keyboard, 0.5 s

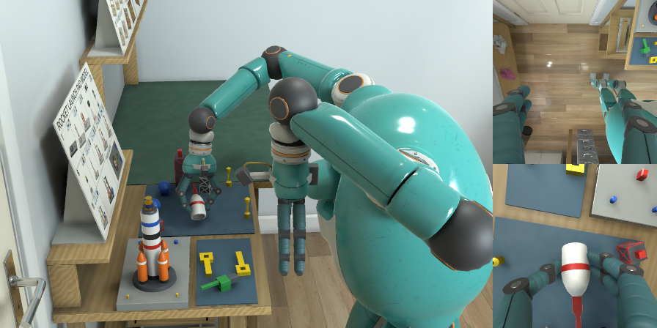R -132 881 1531, -6 98 -21, -96 -12 -26, 33, tips 0 -25 145, 12 24 146, -12 25 146. L 67 573 887, 0 100 0, -1 0 100, 126, tips 0 75 145, 12 -74 147, -12 -74 147. Base. Camera 941, 0 44 90, 100 0 0

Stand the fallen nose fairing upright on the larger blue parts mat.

R> d1 f2 s3 i18 q4 j6 x15 thumb 0 -1 1 middle 0 1 1
